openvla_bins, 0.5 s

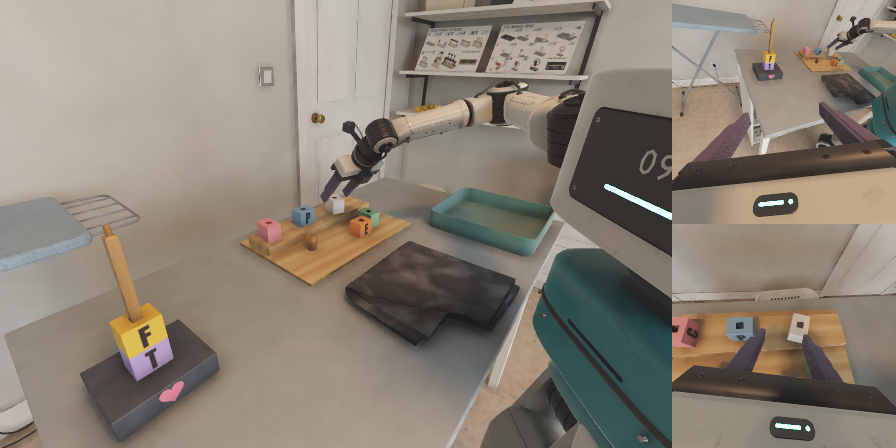R 0 -87 955, -40 44 80, 81 -25 54, 69. L -21 211 28, -28 8 96, 82 -50 29, 128. Base. Camera 1254, 2 -90 -44

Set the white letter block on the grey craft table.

143 123 144 126 145 135 137 128 128 128 128 128 128 255 128 128 128
